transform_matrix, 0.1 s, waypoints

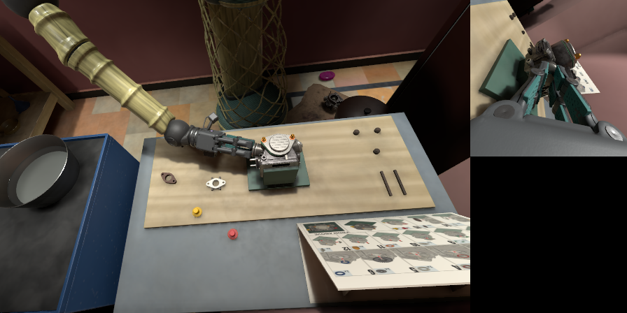R 759 -305 103, 63 78 0, 52 -42 75, 13. Camera 1079 -404 670, -48 9 -87, 36 93 -10
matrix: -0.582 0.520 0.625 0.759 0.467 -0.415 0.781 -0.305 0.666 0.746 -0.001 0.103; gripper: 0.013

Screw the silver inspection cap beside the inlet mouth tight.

matrix: 0.017 0.782 0.623 0.758 -0.011 -0.622 0.783 -0.304 1.000 -0.020 -0.002 0.103; gripper: 0.009
